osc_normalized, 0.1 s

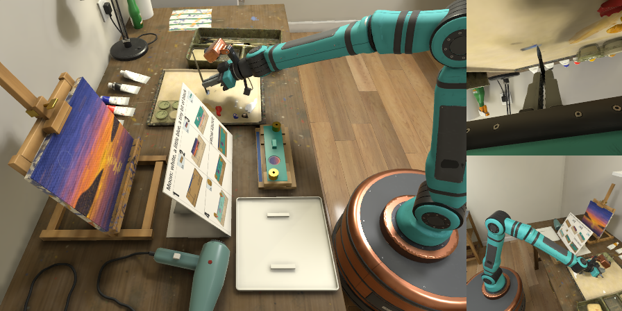R 746 -555 57, 83 -31 -47, 35 94 0, 6. Base. Camera 811 361 763, -10 -62 -78, -98 21 -4

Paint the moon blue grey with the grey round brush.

[-0.004, -0.011, 0.000, 0.000, 0.000, 0.000, 1.00, 0.000, 0.000, 0.000]
